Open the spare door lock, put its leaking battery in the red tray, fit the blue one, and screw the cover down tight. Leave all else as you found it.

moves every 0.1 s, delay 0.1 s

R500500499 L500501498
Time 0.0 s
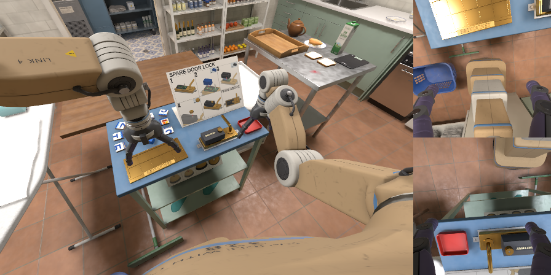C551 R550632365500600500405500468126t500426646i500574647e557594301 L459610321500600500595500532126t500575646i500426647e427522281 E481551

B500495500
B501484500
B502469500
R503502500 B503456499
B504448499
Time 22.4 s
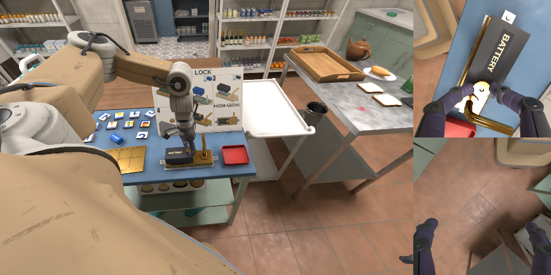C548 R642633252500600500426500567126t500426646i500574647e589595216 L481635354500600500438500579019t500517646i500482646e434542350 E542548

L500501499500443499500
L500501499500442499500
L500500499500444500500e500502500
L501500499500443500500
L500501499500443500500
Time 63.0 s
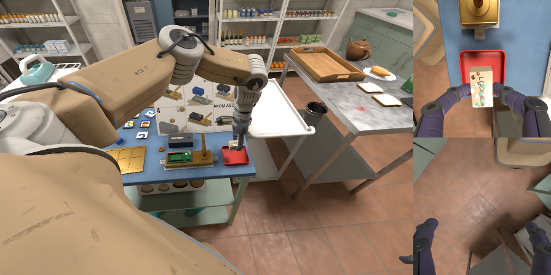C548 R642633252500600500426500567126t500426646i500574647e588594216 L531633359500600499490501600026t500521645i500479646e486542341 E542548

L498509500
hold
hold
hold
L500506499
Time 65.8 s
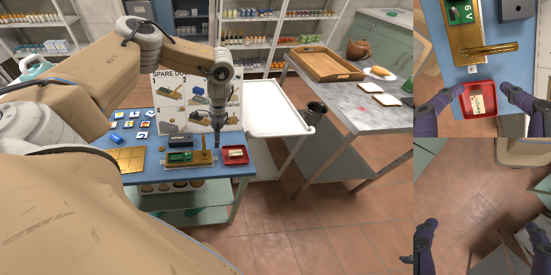C548 R642632252500600500426500567126t500426646i500574647e589594216 L506627364501600501502499600052t500535646i500466646e459535350 E542548

L446501508500508500500
L445501508500507500500
L445501508500507501500
L446500507500507501500
L446500507500507501500
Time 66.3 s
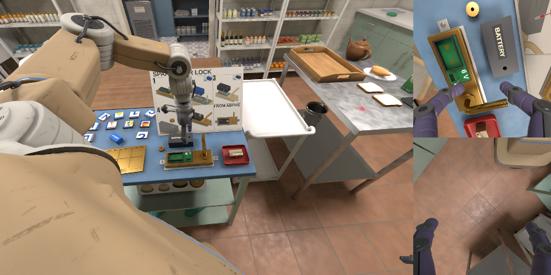C548 R642632252500600500426500567126t500426646i500574647e589594216 L477627368500600500516500599052t500535646i500466646e433534349 E542548

L446501508500507500500
L446501508500507500500
L446502508500507501500
L446503507500508501500
L445505507500508501500
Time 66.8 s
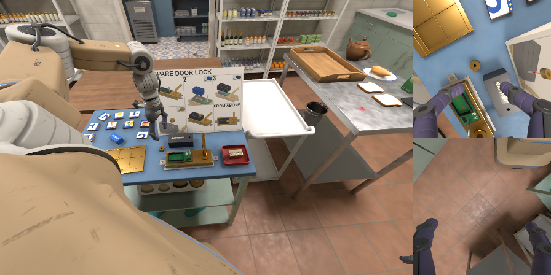C548 R642632252500600500426500567126t500426646i500574647e589594216 L448628373500600500528500596052t500535646i500466646e412537341 E542548

L446507508501507500500
L447509508501507500500
L447510507501508501500
L447510507500508501500
L447510507500507501500
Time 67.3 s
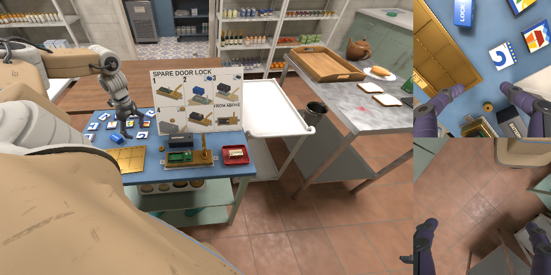C548 R642632252500600500426500567126t500426646i500574647e589594216 L420631377501600500542500591052t500535646i500466646e400541333 E542548

L449510507501507501500
L453510507501507501500
L463507505501505501500
L475505503501503501500
L487503501501502501500
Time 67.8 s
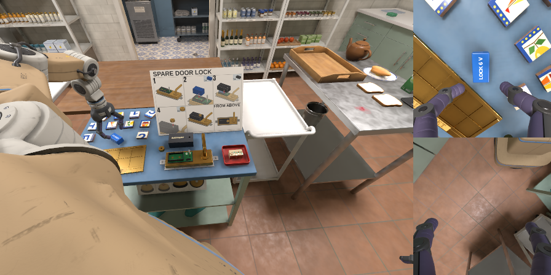C548 R642632252500600500426500567126t500426646i500574647e589594216 L395636381501600499552500585052t500535646i500466646e402542333 E542548

L496501500
hold
hold
hold
hold
L501501499500482500500t500498500i500503500
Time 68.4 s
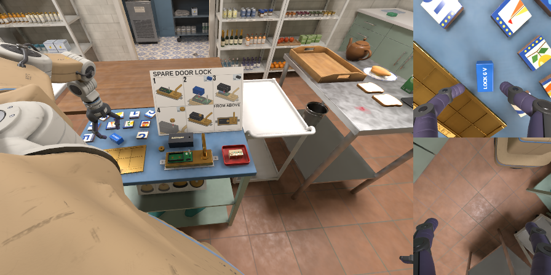C548 R642632252500600500426500567126t500426646i500574647e589594216 L391637382500600500554500584052t500535646i500466646e402543334 E542548

L501502499500464500500t500492499i500512498
L500502500500455500500t500497500i500505500
L500502499500453500500t500500501i500498501
L500502499500452500500t500503501
L500501499501453500500
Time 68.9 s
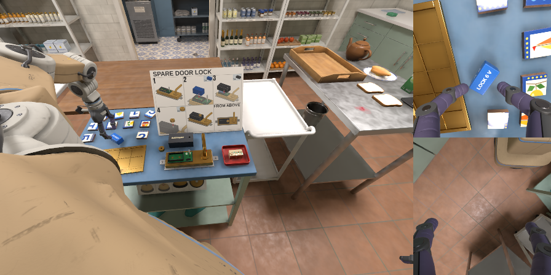C548 R642632252500600500426500567126t500426646i500574647e589594216 L391638382500600499488500599044t500531646i500471646e403543335 E542548

L501502499501453500500
L500502499500452500500
L500502499500453500500
L500502500500452500500
L501503499500452500500
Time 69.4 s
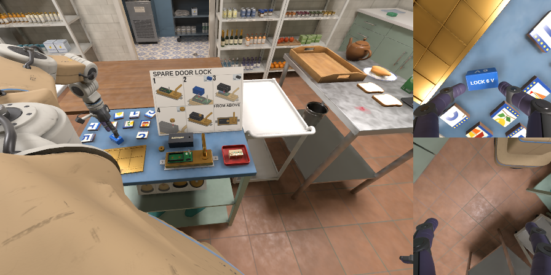C548 R642632252500600500426500567126t500426646i500574647e589594216 L391639382500600500416500554048t500532646i500468647e403544335 E542548

L501503499500453500500
L501502499501453500500
L500503500501453500500
L500503499500453499500
L501504499500452499500
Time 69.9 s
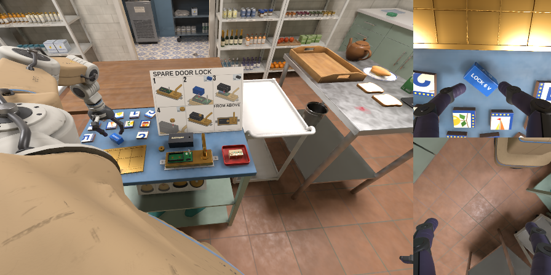C548 R642632252500600500426500567126t500426646i500574647e589594216 L391640383500600500404500471048t500532646i500468647e404545335 E542548

L500506499500452500500
L500509499500456500500
L500514499500473500500
L500517499501489500500
L500512499
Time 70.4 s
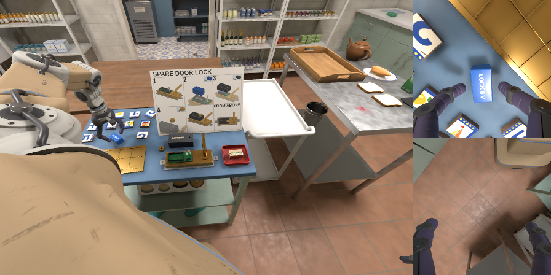C548 R642632252500600500426500567126t500426646i500574647e589594216 L392645383500600499445500416048t500532646i500468647e406548337 E542548

L500505498500500500500
hold
hold
L500500499t500494500i500507500
Lt500488500i500513500
Lt500488500i500513500
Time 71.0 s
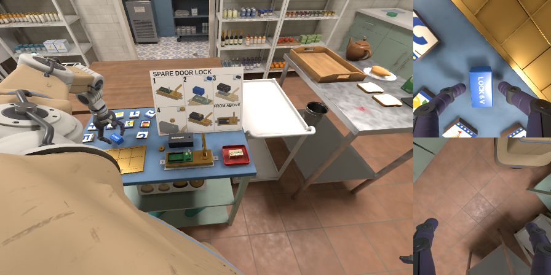C548 R642632252500600500426500567126t500426646i500574647e589594216 L392647383500600500445500416046t500531646i500469647e407550337 E542548

Lt500497500i500505499
Lt500491496i500515494
Lt500482492i500528487
L500498499t500476489i500534483
L501488499t500477490i500532484
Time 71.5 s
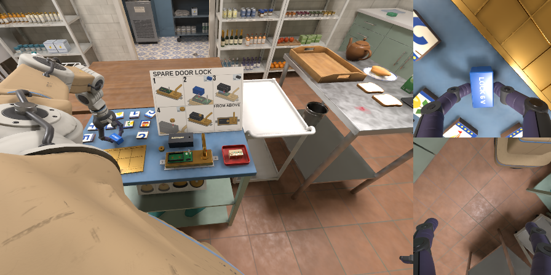C548 R642632252500600500426500567126t500426646i500574647e589594216 L392647383500600500445500416027t500522645i500479646e407550337 E542548

L503478498501502500500i500533485
L512470493500512500500
L524467489500523500500t500478491
L537472484500535500500
L546482480500543500500
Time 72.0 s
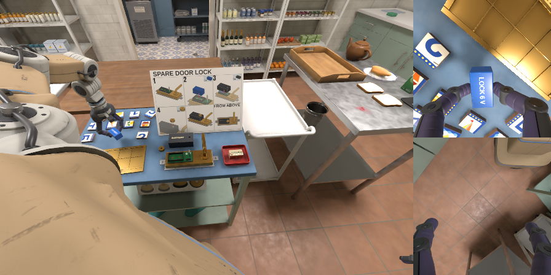C548 R642632252500600500426500567126t500426646i500574647e589594216 L397635381500600500432500427026t500521645i500479646e400542332 E542548

L551487479499547500500
L550488479499547500500
L551489479499548499500
L552489478499549499500
L552491478497548500500
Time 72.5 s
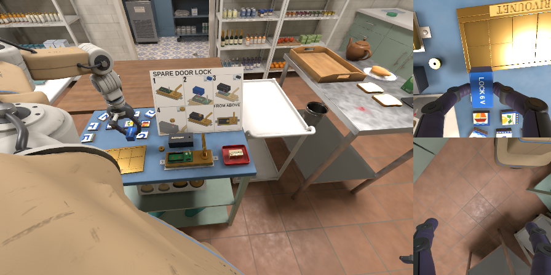C548 R642632252500600500426500567126t500426646i500574647e589594216 L425627370500600501400500510026t500521645i500479646e397539330 E542548

L552493478496549501500
Re500500499 L553497478495549502500e531500525
L552499479496548503500e537494527
L550498480497547503500e542490527
L550502478497546504500e549485526
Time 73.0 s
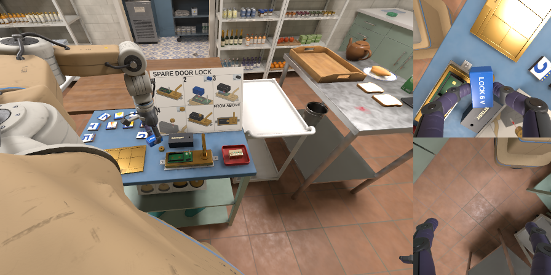C548 R642632252500600500426500567126t500426646i500574647e589594216 L449624360495600497438499578026t500521645i500479646e409540339 E542548

L539512483498536504500e549488520
L528522488499526504500e541495516
L514526493499513503500e530503509
L504522497500504503500e520507505
L499513499
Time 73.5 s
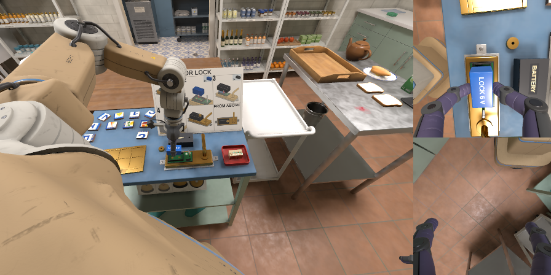C548 R642633252500600500426500567126t500426646i500574647e589594216 L467632353486599499492500600026t500521645i500479646e432536349 E542548

L500505499
hold
hold
L500504499
L500508500
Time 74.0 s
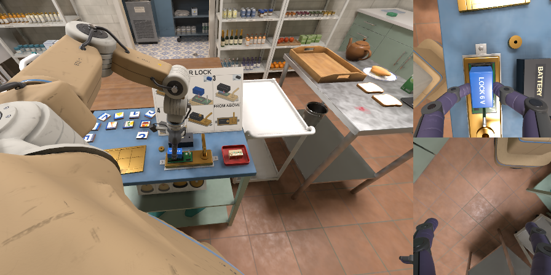C548 R642633252500600500426500567126t500426646i500574647e589594216 L467635353484599499492500600026t500521645i500479646e434538350 E542548

L500509500
L501507499
L501505499500500498500
L501504499500500495500
L499503499501500492500
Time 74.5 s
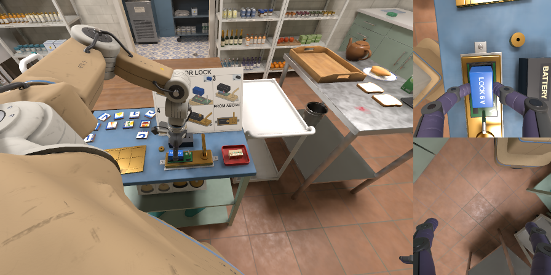C548 R642633252500600500426500567126t500426646i500574647e589594216 L467639353485599499492500600026t500521645i500479646e435540350 E542548

L498504499501500491500
L497505499501500492500
L497504499501500493500
L498503499
hold
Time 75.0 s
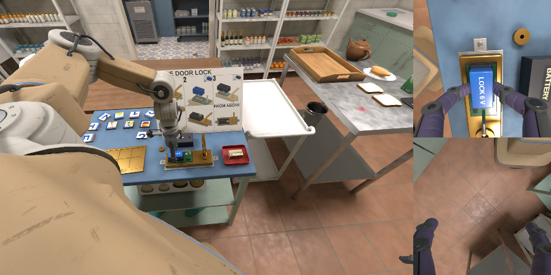C548 R642633252500600500426500567126t500426646i500574647e589594216 L467641353500600500492500600026t500521645i500479646e423541347 E542548

hold
Lt500488496i500518494
L499502499t500501500i500501500
Lt500502500i500498500
L499500499t500504500i500496500
L499492499t500510500i500489500
L499484500t500524500i500475499
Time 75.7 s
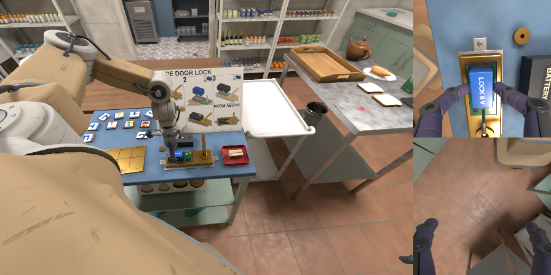C548 R642633252500600500426500567126t500426646i500574647e589594216 L467639353500600500492500600036t500527645i500474646e422541346 E542548

L500479508t500520501i500479500
L502481519i500487500
L503491531
L504501539
L504506540500501500500
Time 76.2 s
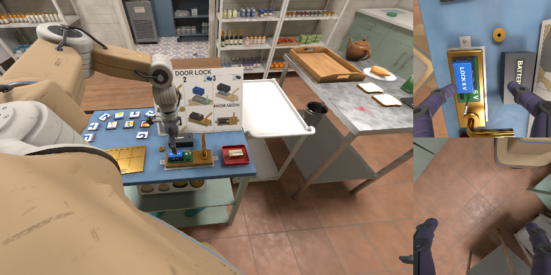C548 R642633252500600500426500567126t500426646i500574647e589594216 L468633366500600500492500600075t500546646i500454646e425538347 E542548

L504506537
L503505529
L502504519
L501502510
hold
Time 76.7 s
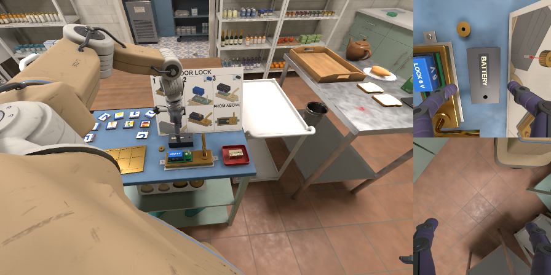C548 R642633252500600500426500567126t500426646i500574647e589594216 L469635379500600499493501600075t500546646i500454646e433539349 E542548

hold
hold
L500508499
L500516499
L499522499
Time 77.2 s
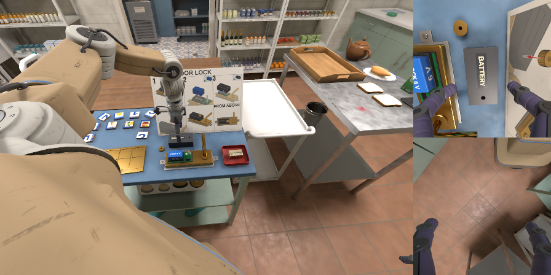C548 R642633252500600500426500567126t500426646i500574647e589594216 L469637380500600500493500600075t500546646i500454646e434540350 E542548

L499522499e508507501
L500520499
L500516500
L500510499
hold
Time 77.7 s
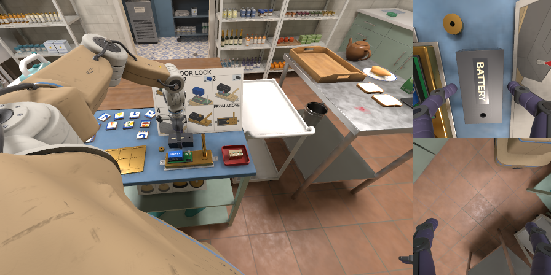C548 R642633252500600500426500567126t500426646i500574647e589595216 L469647380500600500493500600075t500546646i500454646e438545350 E542548

hold
hold
Lt500494500i500506500
Lt500488500i500512500
Lt500488500i500512500
Lt500497500i500503500
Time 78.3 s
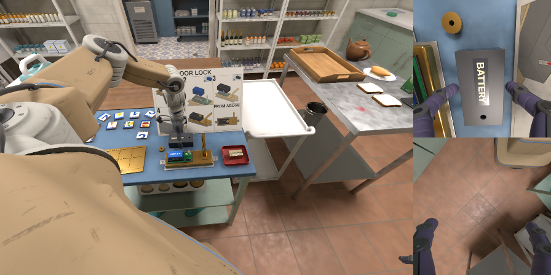C548 R642633252500600500426500567126t500426646i500574647e589595216 L469647380500600500493500600060t500538646i500462647e437545350 E542548

Lt500494499i500509499
Lt500486497i500521496
Lt500478494i500533490
Lt500478494i500532490
L500498499t500476493i500534489
L500489499
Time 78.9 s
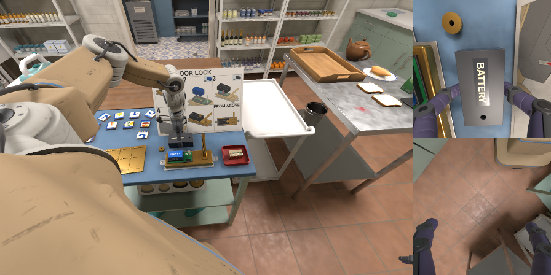C548 R642633252500600500426500567126t500426646i500574647e589595216 L469647380500600500493500600052t500534646i500466646e437545350 E542548

L500478499
L500466499
L500458498
L500460489
L501466477
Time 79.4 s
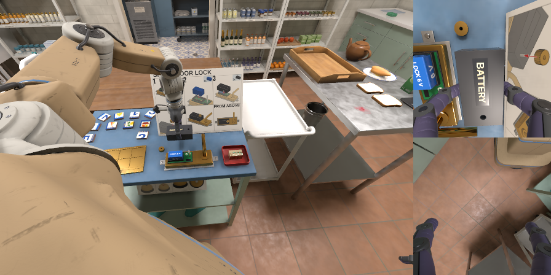C548 R642633252500600500426500567126t500426646i500574647e589595216 L470629378500600501493499600052t500534646i500466646e431536349 E542548

L501481462
L502494452
L502503448
L503508454499499500500
L502515471
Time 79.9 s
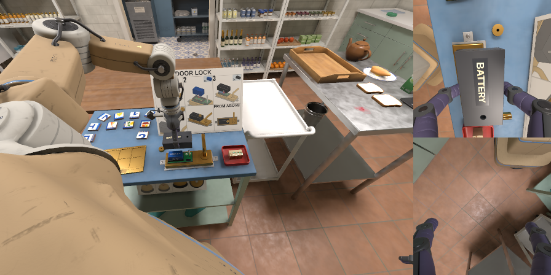C548 R642633252500600500426500567126t500426646i500574647e589594216 L471625358500600501493499600052t500534646i500466646e424535347 E542548

L500519488
L499514497
hold
hold
hold
Re500501500 L500508499e504499501
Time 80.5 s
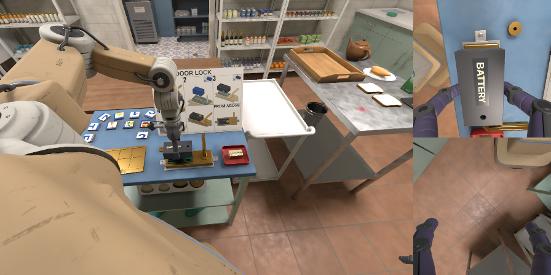C548 R642633252500600500426500567126t500426646i500574647e589594216 L471631353500600500492500600052t500534646i500466646e424538347 E542548

L500515500
L500517500
L499514499
L499511499
L499510499
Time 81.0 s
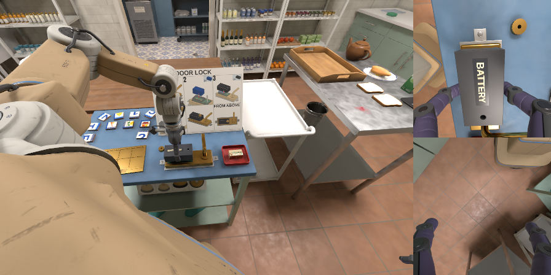C548 R642633252500600500426500567126t500426646i500574647e589594216 L471637353500600500492500600052t500534646i500466646e426539347 E542548

L499510499
L498510499
L498510499
hold
hold
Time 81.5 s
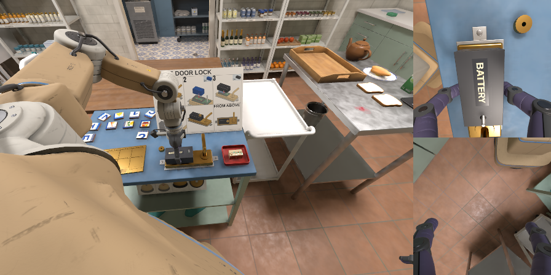C548 R642633252500600500426500567126t500426646i500574647e589594216 L471641354500600500492500600051t500534645i500466646e427541348 E542548

hold
Lt500482496i500526493
Lt500494499i500509499
L499500499t500501500i500499500
L499498499t500503500i500497500
L499491499t500505500i500495500
L498482499t500507500i500494500
L494475503
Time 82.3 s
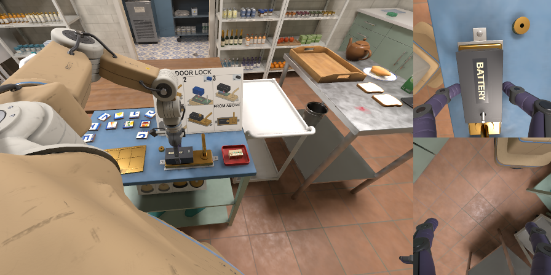C548 R642633252500600500426500567126t500426646i500574647e589594216 L471638353500600500492500600060t500538646i500462646e426540348 E542548

L487473508i500497500
L475483515t500501500i500499500
L465495522
L461502525
L463506524
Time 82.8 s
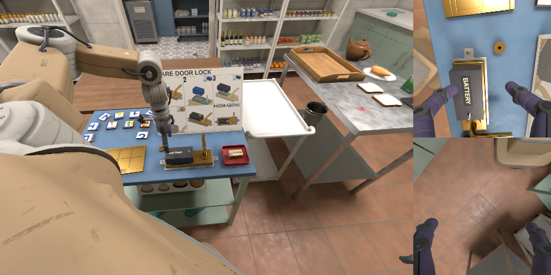C548 R642633252500600500426500567126t500426646i500574647e589594216 L459629361500600500492500600068t500543646i500458646e416537343 E542548

L471517518
L481527511
L491526505
L497521501
L500511499
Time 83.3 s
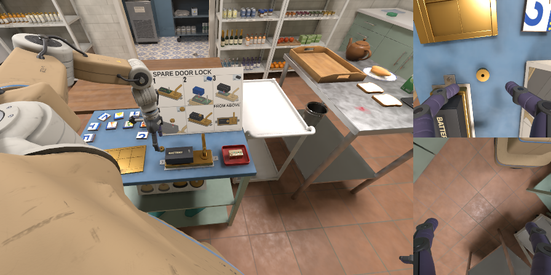C548 R642632252500600500426500567126t500426646i500574647e589594216 L448640369500600499492501600068t500543646i500458646e413541341 E542548

hold
hold
L499510499t500494500i500506500
L499518499t500488500i500512500
L499514499t500488500i500512500
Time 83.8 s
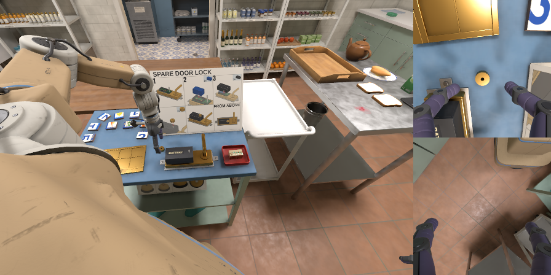C548 R642633252500600500426500567126t500426646i500574647e589594216 L448644369500600500492500600063t500540646i500460647e413542342 E542548

L500506499t500498500i500504500
L499509499t500491498i500514497
L499515499t500497500i500505499
L499511499t500488498i500516496
Lt500499500i500503500
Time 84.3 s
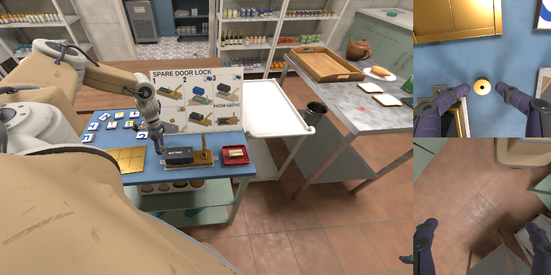C548 R642633252500600500426500567126t500426646i500574647e589594216 L447650369500600500492500600036t500527645i500475645e416544343 E542548

Lt500502501i500496502
hold
Lt500496501i500503501
Lt500489500i500511500
Lt500488500i500511500
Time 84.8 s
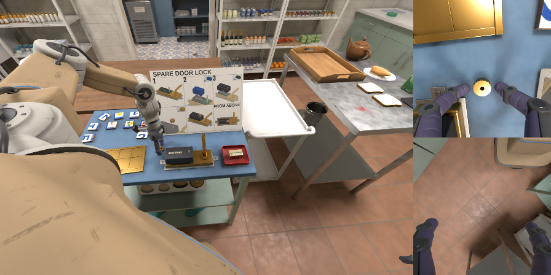C548 R642633252500600500426500567126t500426646i500574647e589594216 L447650369500600500492500600032t500525646i500477646e416545343 E542548

Lt500498499i500504499
L500501499t500496498i500508497
Lt500493497i500513495
L500499499i500511496
L500489499t500491497i500511496
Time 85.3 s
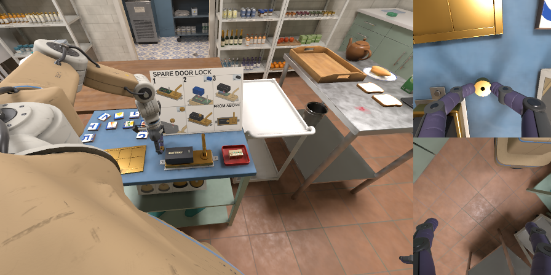C548 R642633252500600500426500567126t500426646i500574647e589594216 L447650369500600500492500600020t500519645i500483646e416545343 E542548

L500477499i500511496
L500465499
L501457499500498500500
L505457497500488501500
L510463494499475501500
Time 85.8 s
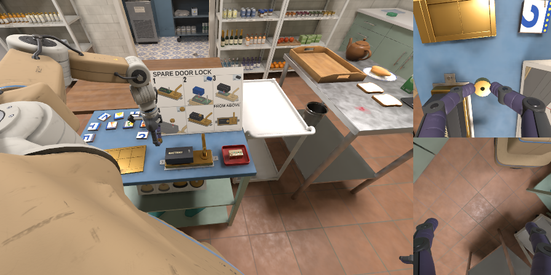C548 R642633252500600500426500567126t500426646i500574647e589594216 L448634369501600501489499599019t500519645i500483646e411541340 E542548

Re501500500 L515477492499463500500e507491504
L519489490499455500500
L520497490499453500500
L520500490499453500500
L520500490500453500500
